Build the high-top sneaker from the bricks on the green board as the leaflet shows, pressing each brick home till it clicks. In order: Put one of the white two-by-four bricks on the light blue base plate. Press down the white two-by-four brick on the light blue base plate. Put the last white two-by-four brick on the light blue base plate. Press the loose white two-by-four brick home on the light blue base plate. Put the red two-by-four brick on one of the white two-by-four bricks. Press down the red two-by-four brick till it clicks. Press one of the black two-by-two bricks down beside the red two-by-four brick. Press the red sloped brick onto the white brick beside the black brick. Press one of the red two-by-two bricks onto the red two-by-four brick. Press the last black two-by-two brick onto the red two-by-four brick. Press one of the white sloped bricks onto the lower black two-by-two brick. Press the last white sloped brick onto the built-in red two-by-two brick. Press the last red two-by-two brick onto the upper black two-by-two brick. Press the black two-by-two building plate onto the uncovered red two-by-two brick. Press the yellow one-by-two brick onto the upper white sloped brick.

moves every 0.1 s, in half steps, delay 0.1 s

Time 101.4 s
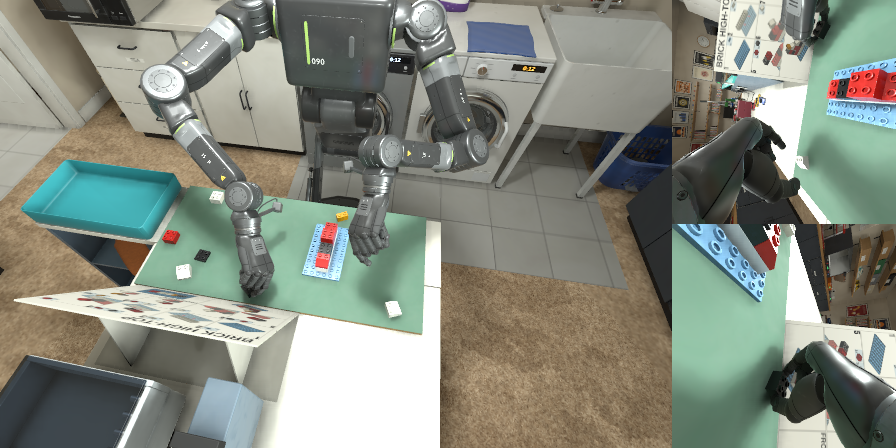C554 R447685339457581459569500428015t515525624i515566625m506545563r490542556l478542551e402610427 L524661348541585467562500578031t515485624i515422625m506457574r490459566l479461560e582649417

R515474514 L532498474500462502500
R525464524500496500500 L532498474502462502500
R539458536500488500500e489468504 L532498474500462502500
R551456546500480500500e489464504 L534498473500462500500
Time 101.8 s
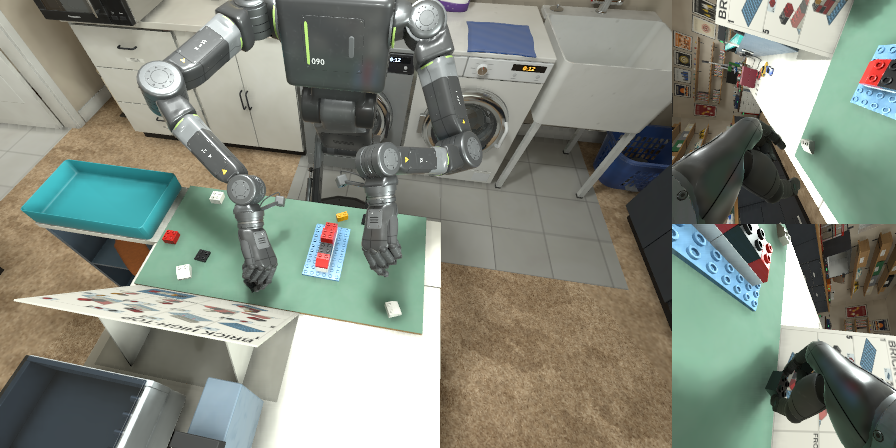C554 R451679342458581458571500429015t515525624i515566625m506545563r490542556l478542551e400606428 L531661342547586481538500592031t515485624i515422625m506457574r490459566l479461560e577648414

R565452557500474500500e489464504 L534500473500462500500
R573454564500472500500e494468501 L534500475500462502500
R578458569502470500500 L534500473498462502500
R580460569502470500500 L534500473498464502500
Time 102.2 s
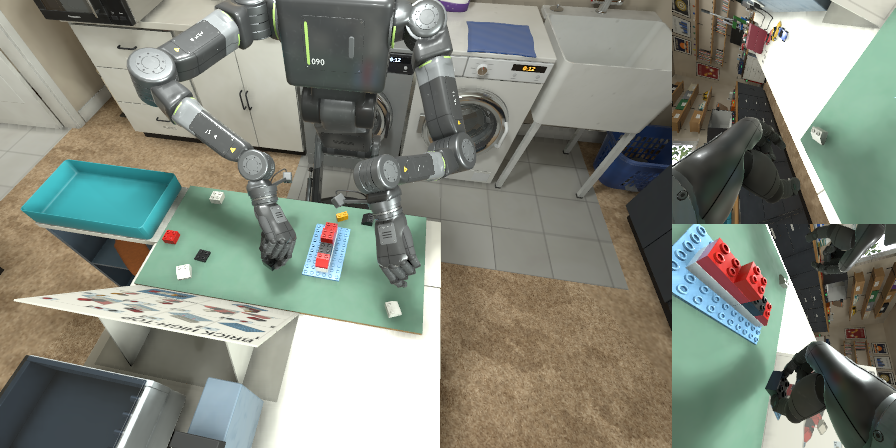C554 R465670354467581451583500444015t515525624i515566625m506545563r490542556l478542551e399599428 L538661337550587495511500599031t515485624i515422625m506457574r490459566l479461560e572646411

R584466572502468500500 L532504476500464502500
R584470572500468500500 L530504476500466502500
R580478569500470500500 L529504479498474500500
R575486566500472500500e522490486 L529504480498480500500
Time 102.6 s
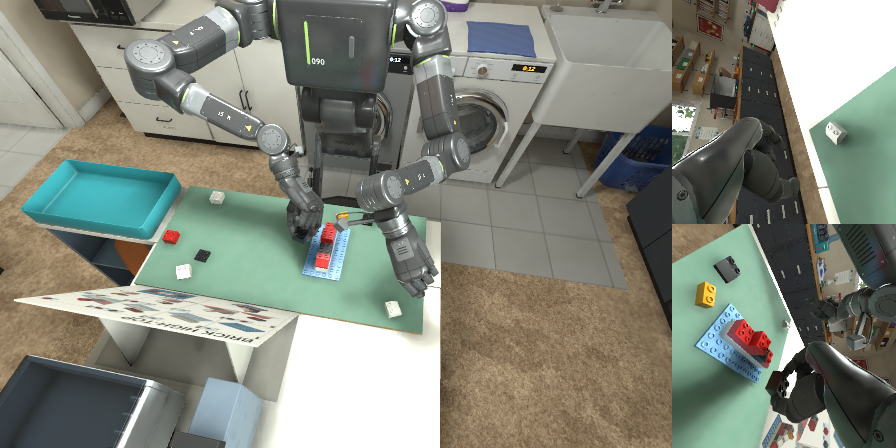C554 R483663368479581445593500464015t515525624i515566625m506545563r490542556l478542551e401596427 L545663331548587507486500599031t515485624i515422625m506457574r490459566l479461560e567643408

R563498556500478500500e522498486 L525506483500486500500
R551506544500484498500e522506486 L520506486500492500500
R529516527502492498500e517514491 L511508492e504498497
R515518518502496500500e511516494
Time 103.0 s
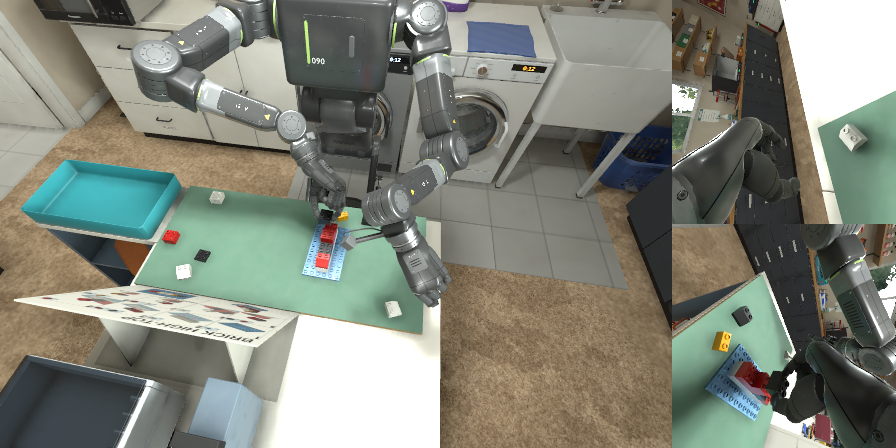C554 R496664378487581442598500478015t515525624i515566625m506545563r490542556l478542551e406597424 L550665328547587512477499597031t515485624i515422625m506457574r490459566l479461560e567643407

R505508507 L500492500
R501512506
R500500500
hold
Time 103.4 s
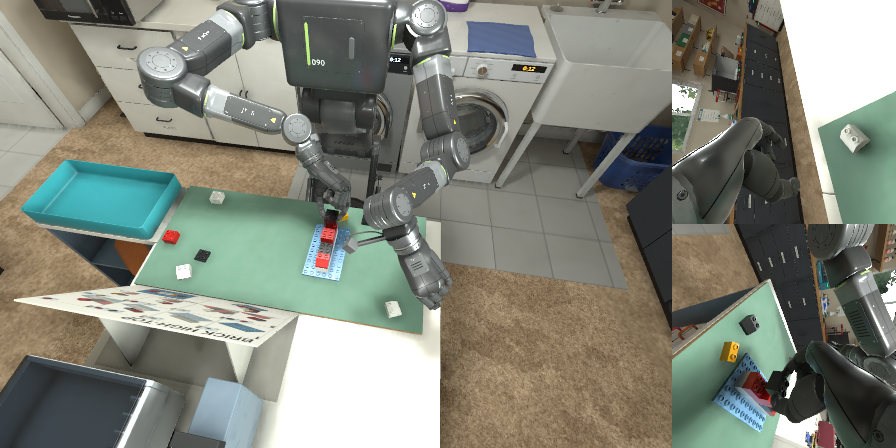C554 R497666379487581443598500479015t515525624i515566625m506545563r490542556l478542551e407599423 L550665327547587511477500597031t515485624i515422625m506457574r490459566l479461560e567642407

L500498502
hold
Rt500515497i503485496r500501500
hold
hold
